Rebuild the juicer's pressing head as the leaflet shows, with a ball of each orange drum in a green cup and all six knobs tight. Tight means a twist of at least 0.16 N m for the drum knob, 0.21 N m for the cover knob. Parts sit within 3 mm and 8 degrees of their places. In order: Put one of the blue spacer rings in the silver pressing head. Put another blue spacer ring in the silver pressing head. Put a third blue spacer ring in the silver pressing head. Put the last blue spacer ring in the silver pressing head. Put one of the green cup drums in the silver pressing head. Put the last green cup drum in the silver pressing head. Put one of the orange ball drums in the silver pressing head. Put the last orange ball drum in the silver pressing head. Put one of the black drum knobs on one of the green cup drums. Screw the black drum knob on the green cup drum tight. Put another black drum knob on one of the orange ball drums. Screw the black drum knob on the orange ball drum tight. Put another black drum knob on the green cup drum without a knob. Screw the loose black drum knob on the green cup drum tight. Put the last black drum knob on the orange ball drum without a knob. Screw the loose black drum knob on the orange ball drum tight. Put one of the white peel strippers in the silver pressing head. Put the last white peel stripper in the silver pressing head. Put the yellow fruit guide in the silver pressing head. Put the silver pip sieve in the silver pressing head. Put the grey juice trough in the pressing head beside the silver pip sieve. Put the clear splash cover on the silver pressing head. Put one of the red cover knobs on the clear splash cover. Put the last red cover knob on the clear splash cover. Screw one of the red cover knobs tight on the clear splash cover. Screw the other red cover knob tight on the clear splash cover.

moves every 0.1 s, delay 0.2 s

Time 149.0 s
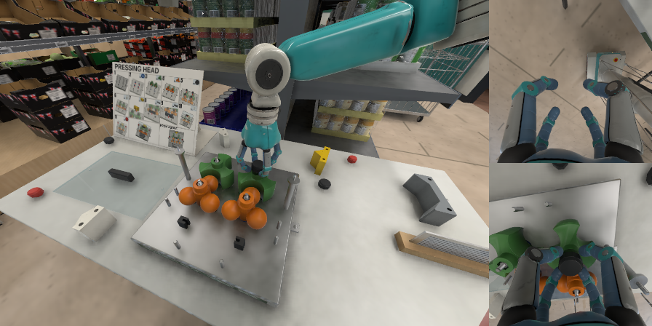C542 R508569326500600499530500405033t500477624i524500623m500524624r476500624e578495322 L384553227500600500538500592054t500534623i533500623m500466623r467500623e366465165 E475542

R500498500500554499500t500509497i490500497m500488496r511500496
R500499499500556499500t500513495i483500493m500482492r517500493
R500498499500557499500t500513494i483500492m500481491r518500492
R500498499500556499500
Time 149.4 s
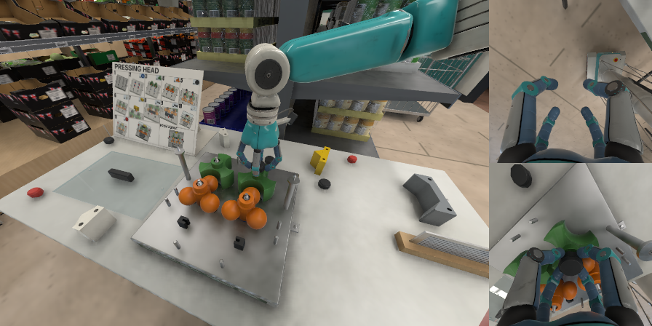C542 R508569326500600499468499405029t500479623i522500622m500522623r479500622e578498321 L384553227500600500538500592054t500534623i533500623m500466623r467500623e366465165 E475542

R500498500500556499500m500482492r516500493
R499498500501556500500
R499498500501556500500
R499498500500556500500
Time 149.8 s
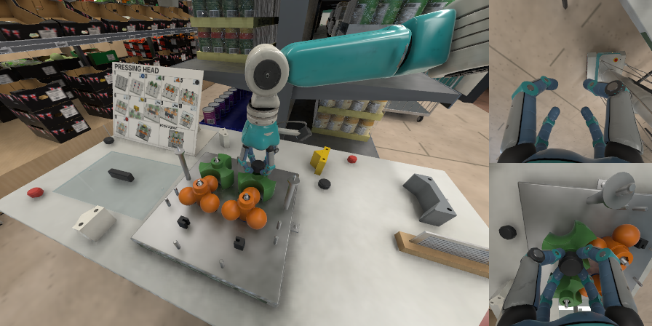C542 R509569326500600499408500460028t500480623i521500622m500521623r480500622e579504318 L384553227500600500538500592054t500534623i533500623m500466623r467500623e366465165 E475542

R499498500500557500500
R499497500500557499500
R499497500500556500500e498512492
R499498500500556500500
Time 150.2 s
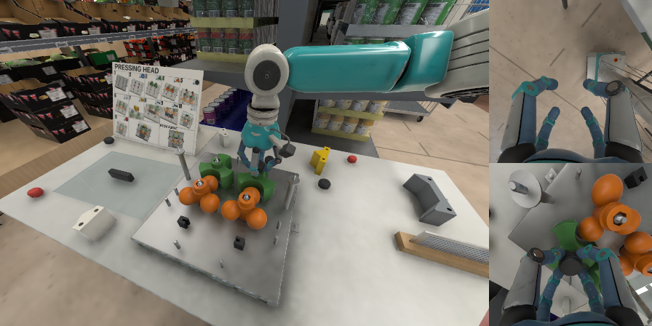C542 R509569326500600500409500541028t500480623i521500622m500521623r479500622e580510315 L384552227500600500538500592054t500534623i533500623m500466623r467500623e366465165 E475542

R499497500500556500500
R498497501500557500500
R498497501500557500500
R498497501500556500500
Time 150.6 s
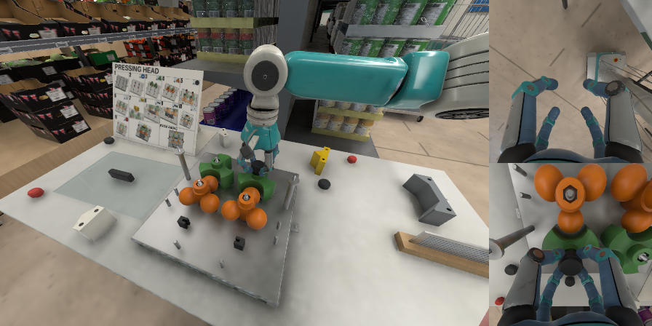C542 R509570326500600500468500595028t500480623i521500622m500521623r479500622e579516310 L384553227500600500538500592054t500534623i533500623m500466623r467500623e366465165 E475542

R498497501500556500500
R498497501500556500500
R498497501500556500500e492515486
R498497501500553500500r517499492
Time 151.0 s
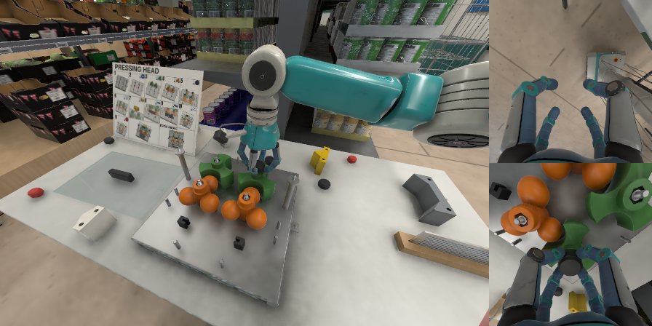C542 R509570326500600499548501588028t500480623i521500622m500521623r479500622e577524304 L384553227500600500538500592054t500534623i533500623m500466623r467500623e366465165 E475542

R498497501501534500500
hold
hold
hold
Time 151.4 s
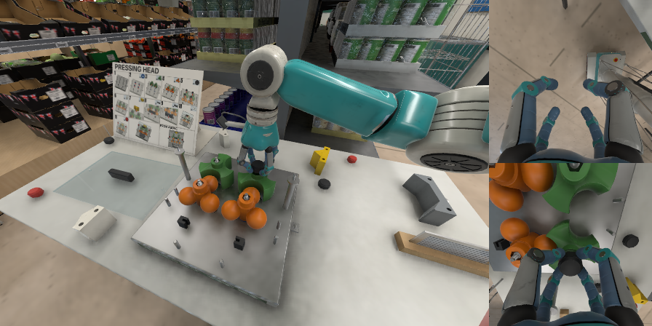C542 R509570326500600500590500544028t500480623i520500622m500521623r479500623e574530298 L384553227500600500538500592054t500534623i533500623m500466623r467500623e366465165 E475542

R498497501500500500500t500506498i492500497m500491497r509500497
R498497501500497501500t500499500i499500500m500499500r501500500
R499497501500477501500t500498500i501500500m500501500r499500500
R499497500501456501500t500497500i503500500m500502500r498500500
R499498500501445501500t500497499i504500499m500503499r497500499
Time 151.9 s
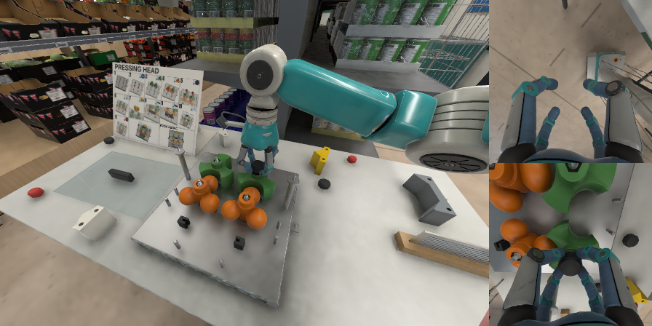C542 R509570326500600499588500548030t500479623i521500622m500522623r478500623e574530298 L384553227500600500538500592054t500534623i533500623m500466623r467500623e366465165 E475542

R500499500500443500500t500495500i506500500m500505499r496500499
R501498500500443500500t500495500m500505499r496500499
R501498499500443500500i503500501m500503500r497500500e507480517
R501499499500443501500i502500501
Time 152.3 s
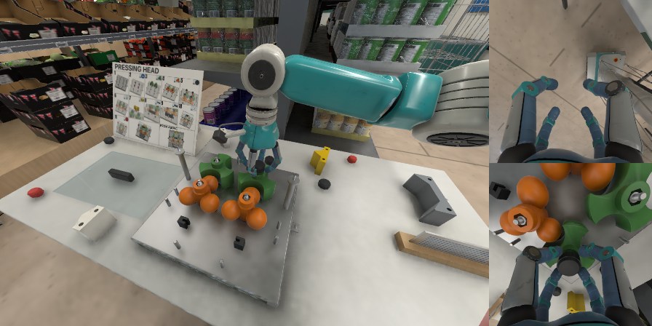C542 R508569326500600500528500596039t500474623i526500622m500526623r473500623e577524304 L384553227500600500538500592054t500534623i533500623m500466623r467500623e366465165 E475542

R501499499500444501500
R501498499500444500500
R500498500500444500500
R500498500500444500500
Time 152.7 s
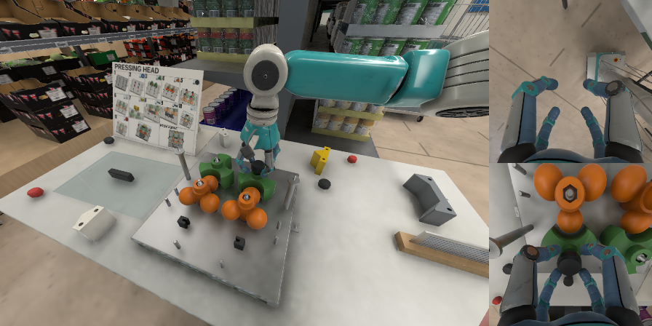C542 R508569326500600500448500585044t500471623i528500623m500529623r471500623e579516311 L384553227500600500538500592054t500534623i533500623m500466623r467500623e366465165 E475542

R501499500500444500500
R501499499500443501500
R501498499500443501500
R500498499500444500500
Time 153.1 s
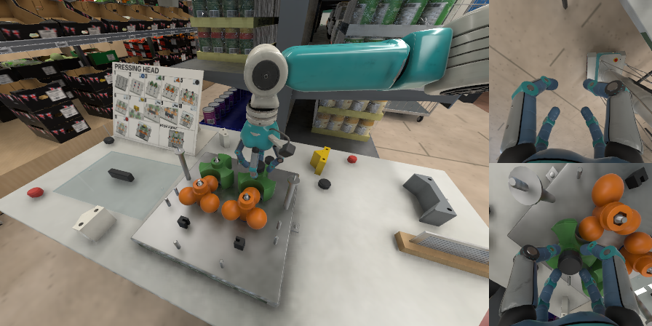C542 R508569326500600500402500519044t500471623i528500623m500529623r471500623e579509315 L384553227500600500538500592054t500534623i533500623m500466623r467500623e366465165 E475542

R500498499500444500500
R501498500500444500500
R501498500500444501500
R501499499500444501500
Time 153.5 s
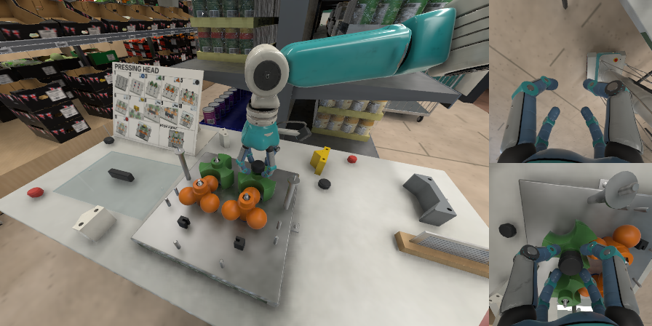C542 R508569326500600500420500440044t500471623i528500623m500529623r471500623e579503318 L384553227500600500538500592054t500534623i533500623m500466623r467500623e366465165 E475542

R501498499500444500500
R500498500500443500500
R500498500500447501500t500504500i496500500m500497500r503500500
R500498499500468501500t500511500i489500500m500489500r511500500
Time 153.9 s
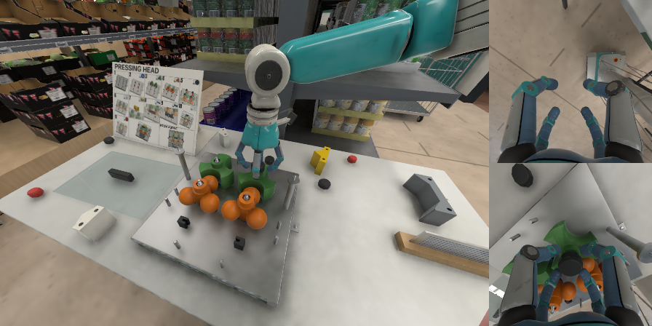C542 R508569326500600500490500400044t500471623i528500623m500529623r471500623e578498321 L384553227500600500538500592054t500534623i533500623m500466623r467500623e366465165 E475542

R500498499500493500500t500503499i495500499m500496499r505500499
R500498499500521500500t500502500i498500500m500498500r502500500
R500499499500544500500t500503499i496500499m500496499r504500499
R500498499500554499500t500509497i488500495m500488496r511500496e502508496
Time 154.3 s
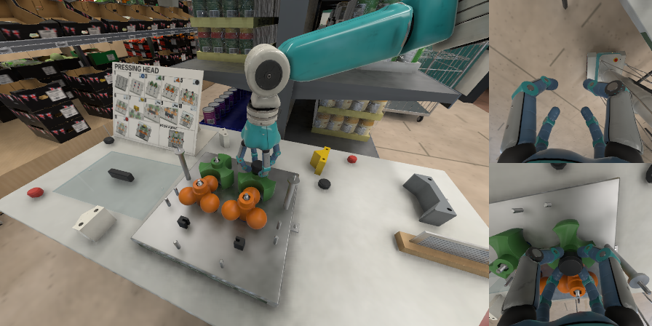C542 R508569326500600500523500403034t500477623i523500623m500524623r476500623e577495322 L384553227500600500538500592054t500534623i533500623m500466623r467500623e366465165 E475542

R500498499500556499500t500512495i482500492m500483493r517500493
R500498500500557499500t500510496i486500494m500486494r514500494
R500498500500557500500
R500498500500556500500i486500494
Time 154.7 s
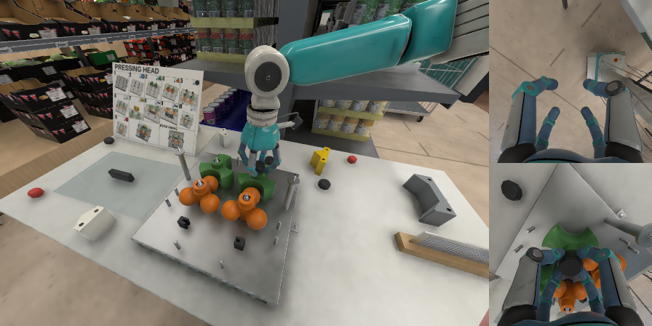C542 R508570326500600500448500415029t500479622i521500622m500521622r479500622e578499320 L384553227500600500538500592054t500534623i533500623m500466623r467500623e366465165 E475542

R499498500500556499500
R499498500500556499500t500510496i485500493m500486494
R499498500500557500500i484500493m500485494r514500494
R499497500500557500500t500512495i483500492m500484493r515500493
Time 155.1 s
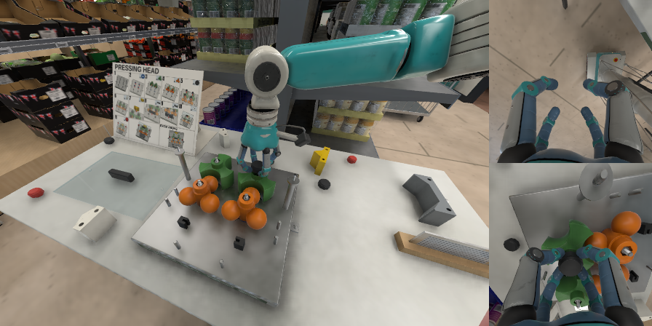C542 R508570326500600499402500481029t500479623i521500623m500521622r479500622e579505318 L384553227500600500538500592054t500534623i533500623m500466623r467500623e366465165 E475542

R499497500500556499500
R499498500500556499500
R499497500500556500500
R499497501500556500500e499513491
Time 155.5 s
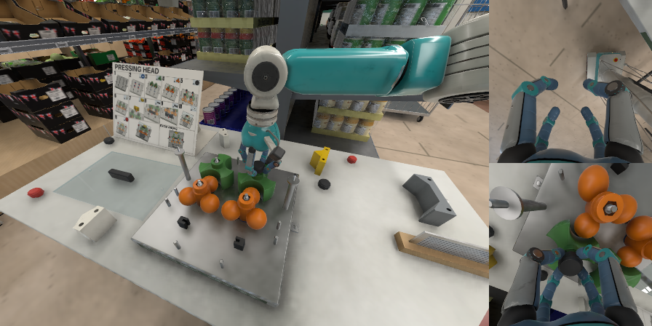C542 R509570326500600499420501559028t500479623i521500622m500521622r479500622e579511314 L384553227500600500538500592054t500534623i533500623m500466623r467500623e366465165 E475542

R499497501500556500500
R499497500501556499500
R499497500501556499500
R499497501500556500500
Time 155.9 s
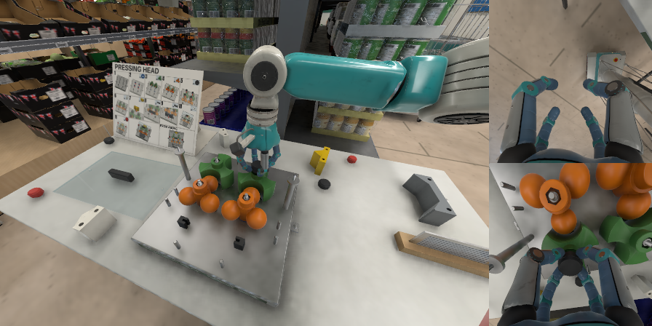C542 R509570326500600499490501599028t500479623i521500622m500521622r479500622e579518309 L384553227500600500538500592054t500534623i533500623m500466623r467500623e366465165 E475542

R499497501500556500500
R498497501500557500500
R498497501501553500500t500512494i484499493m500485493r516499493e492514486
R498497501501533500500
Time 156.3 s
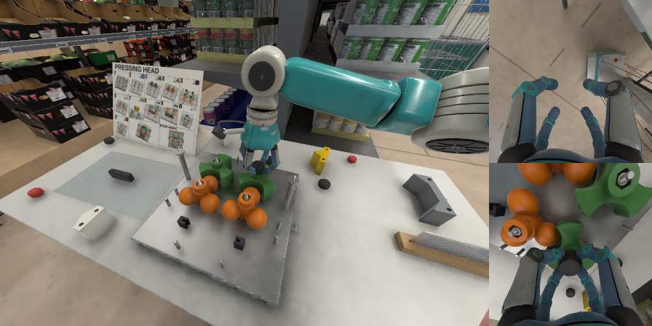C542 R509570326500600499566501575028t500479623i520500622m500521622r479500622e576525303 L384553227500600500538500592054t500534623i533500623m500466623r467500623e366465165 E475542

R499497500500512500500
Ri485499493r517499493
Ri484499493r516499493
Rt500509496i488499495m500488495r513499495
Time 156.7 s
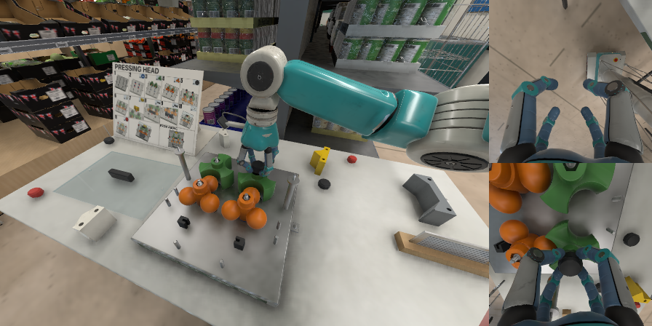C542 R509570326500600499591500542028t500480623i520500622m500521622r479500622e574529299 L384553227500600500538500592054t500534623i533500623m500466623r467500623e366465165 E475542

Rt500503499i496500499m500496499r504500499
R499497501501497500500t500499500i501500500m500501500r499500500
R499497500501477501500t500498500i502500500m500502500r498500500
R499498500500456501500t500497500i503500500m500503500r497500500
R500498500500445500500t500496500i504500500m500503500r497500500
R500498500500443500500t500495500i505500500m500504500r496500500
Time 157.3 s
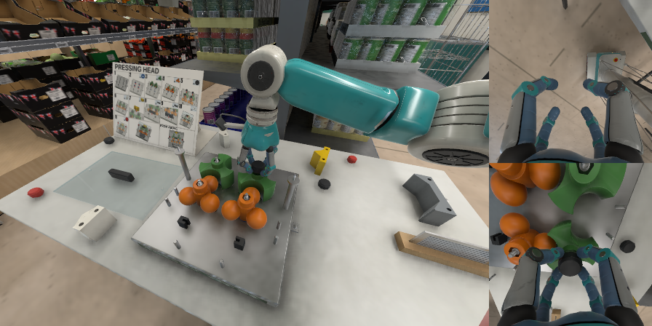C542 R508570326500600500579500561033t500478623i522500623m500524623r476500623e575528300 L384553227500600500538500592054t500534623i533500623m500466623r467500623e366465165 E475542

R501498499500443501500t500496500i505500500r496500499
R501499499500444501500r498500500
R501499499500444500500
R501499499500444500500e503481515
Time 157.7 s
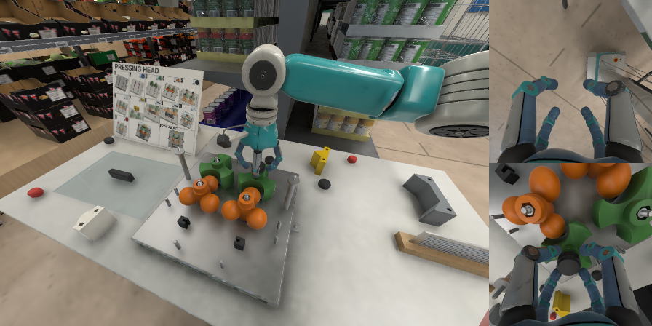C542 R508570326500600500508500600042t500472623i527500623m500528623r471500623e578521306 L384553227500600500538500592054t500534623i533500623m500466623r467500623e366465165 E475542

R501498499500444501500
R501498499500444501500
R500498499500443500500
R500498500500443500500
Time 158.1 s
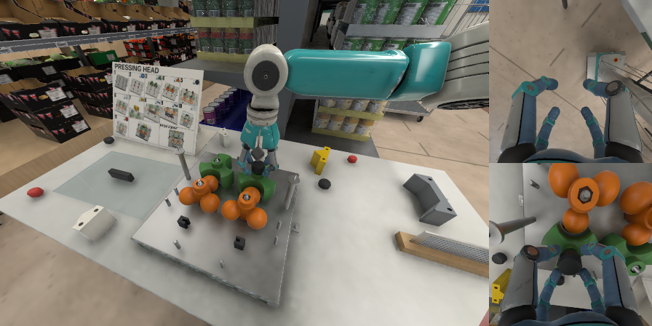C542 R508569326500600500432500573044t500472623i528500623m500529623r471500623e580513312 L384552227500600500538500592054t500534623i533500623m500466623r467500623e366465165 E475542

R500499500500444500500
R501499500500444501500
R501498499500444501500
R501498499500444500500
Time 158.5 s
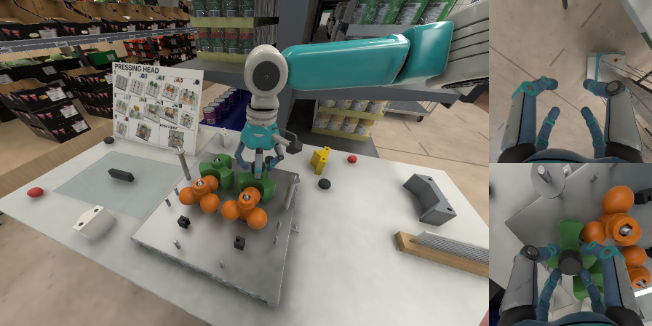C542 R508570326500600500400500499044t500472623i528500623m500529623r471500623e579507316 L384552227500600500538500592054t500534623i533500623m500466623r467500623e366465165 E475542

R500498500500443500500
R500498500500443501500
R501498500500444501500
R501498499500444501500
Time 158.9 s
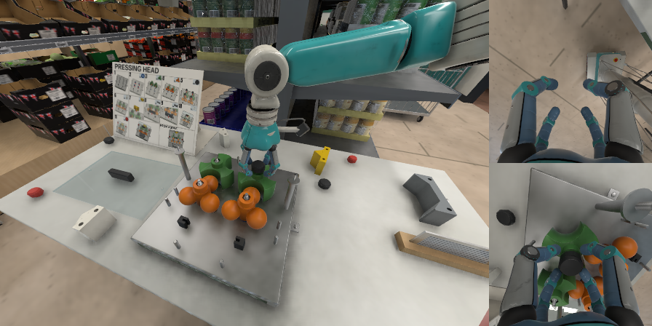C542 R508569326500600500434500425044t500472623i528500623m500529623r471500623e579501319 L384552227500600500538500592054t500534623i533500623m500466623r467500623e366465165 E475542

R500498499500443500500
R500499499500447500500t500504500i496500500m500496500r504500500
R500499500500468501500t500509500i491500500m500491500r509500500
R501498500500493501500t500504499i494500498m500494498r506500498
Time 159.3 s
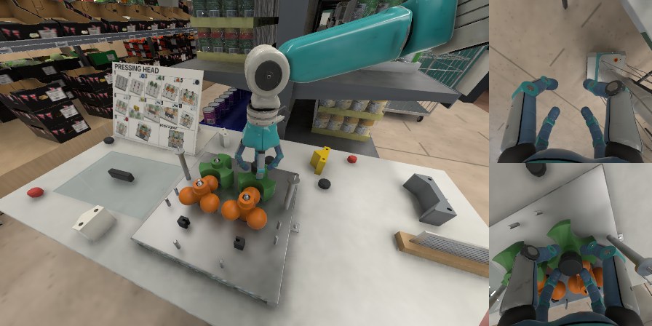C542 R508569326500600500511500401043t500472623i528500623m500529623r471500623e578496322 L384552227500600500538500592054t500534623i533500623m500466623r467500623e366465165 E475542

R501498499500522500500t500502500i498500500m500497500r503500500
R500498499500544499500i496500500
R500498499500554499500t500504499i496500499m500495498r505500498
R500498499500556499500t500508497i489500495m500488495r512500495e502509496
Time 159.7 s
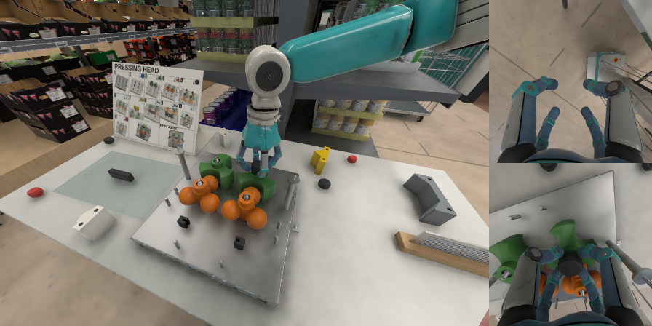C542 R508570326500600500507500400033t500477623i523500623m500524623r476500623e578496322 L384552227500600500538500592054t500534623i533500623m500466623r467500623e366465165 E475542

R500498500500556500500t500509496i488500494m500486494r514500494
R500498500500556500500m500488495r513500495
R499498500500556499500
R499498500500556499500
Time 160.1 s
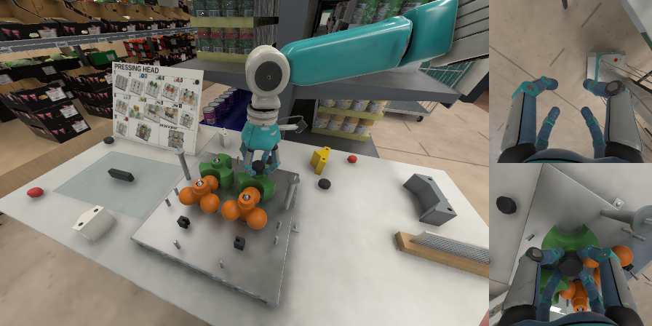C542 R509570326500600499432499427030t500479622i521500622m500522622r478500622e579500320 L384552227500600500538500592054t500534623i533500623m500466623r467500623e366465165 E475542

R499498500500556499500r511500495
R499497500500557500500t500509497i486500495m500487495r513500495
R499497500500556500500t500510496i485500493m500485494r515500494
R499497500500556500500t500512495i483500492m500483493r516500493
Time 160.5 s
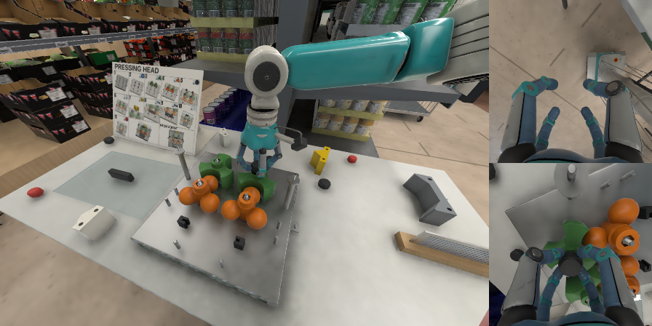C542 R509570326500600499400500501030t500479622i522500622m500522622r478500622e579506317 L384552227500600500538500592054t500534623i533500623m500466623r467500623e366465165 E475542

R499498500500556499500
R499497500500556499500m500484493
R499497500500557500500
R499497500501557500500e498513490
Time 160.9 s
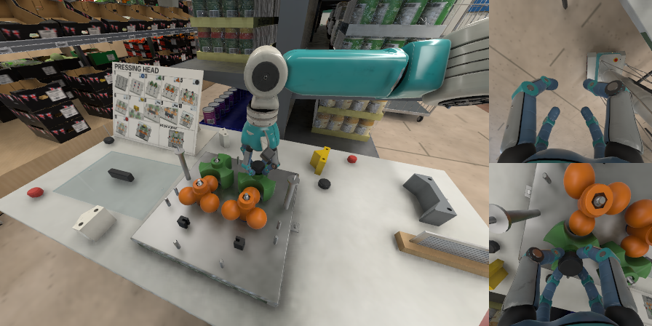C542 R509570326500600499433501574029t500479623i521500622m500521622r478500622e579512313 L384552227500600500538500592054t500534623i533500623m500466623r467500623e366465165 E475542

R499497501500556499500
R499497501500556500500t500510495i486500493m501487494r514500494
R499497501500557500500t500511495i485500493m501485494r516500493
R499497501500556500500t500512494i484500492m501484493
